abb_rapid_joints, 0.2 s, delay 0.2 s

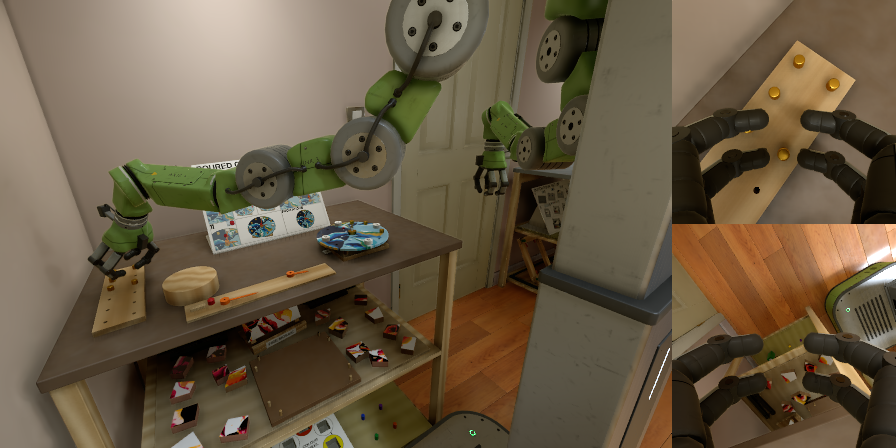R joints 37 -38 96 50 127 139 -60, 369 -415 925, 0 0 -100, -86 51 0, 30, tips 18 -23 131, 18 23 131, -18 23 131, -18 -23 131. L joints 43 30 36 29 25 -73 102, 598 657 892, 43 31 -85, 59 -81 0, 23, tips 19 20 130, 18 -20 131, -18 -19 130, -18 19 131. Torso joints 717. Base. Camera -230 537 1211, 81 -47 -34, -51 -86 -5
T_ROB_R: MoveAbsJ [37.3,-37.9,96.4,50.4,126.7,139.4,-60.3], vmax, fine, tool0;
T_ROB_R: g_MoveTo 29.9;
T_ROB_R: Set_thumb [18.4,-22.8,130.7];
T_ROB_R: Set_index [18.4,23.0,130.5];
T_ROB_R: Set_middle [-18.4,22.9,130.5];
T_ROB_R: Set_ring [-18.4,-22.8,130.7];
T_ROB_L: MoveAbsJ [43.0,29.9,35.6,28.6,24.6,-73.2,102.3], vmax, fine, tool0;
T_ROB_L: g_MoveTo 23.1;
T_ROB_L: Set_thumb [18.7,19.6,130.3];
T_ROB_L: Set_index [18.4,-19.5,130.6];
T_ROB_L: Set_middle [-18.4,-19.3,130.5];
T_ROB_L: Set_ring [-18.4,19.4,130.7];
Set_torso [716.7];
Set_base [0.0,0.0,0.0];

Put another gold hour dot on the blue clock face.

T_ROB_R: Set_index [18.4,23.1,130.2];
T_ROB_R: Set_middle [-18.4,23.0,130.3];
T_ROB_R: Set_ring [-18.4,-22.3,130.9];
T_ROB_L: MoveAbsJ [42.9,30.2,33.8,28.2,23.8,-70.8,101.4], vmax, fine, tool0;
T_ROB_L: Set_index [18.4,-19.6,130.5];
T_ROB_L: Set_middle [-18.4,-19.3,130.4];
T_ROB_L: Set_ring [-18.4,19.4,130.1];
